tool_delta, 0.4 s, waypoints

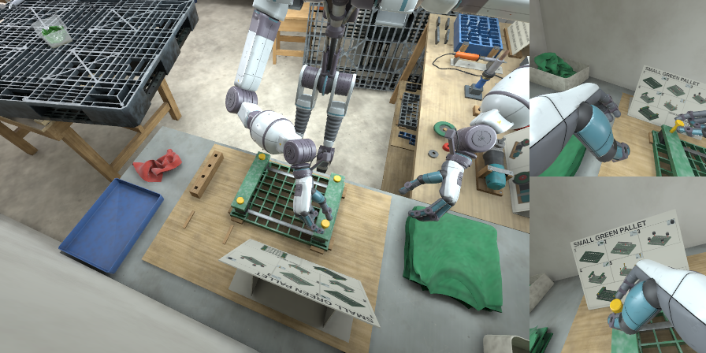R 161 784 300, 60 68 -42, -60 3 -80, 20, tips 22 30 153, 23 85 155, 9 55 81. L 436 734 348, -70 71 -7, -10 -1 99, 60, tips 21 -18 153, 30 -98 155, 6 -99 155. Base. Camera 1726, -4 85 53, 100 5 0

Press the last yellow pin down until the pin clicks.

R510499491500500500499t499500500i499501500m500498509 L500500500500500500501t500500500i500501500m500500500 B500500500
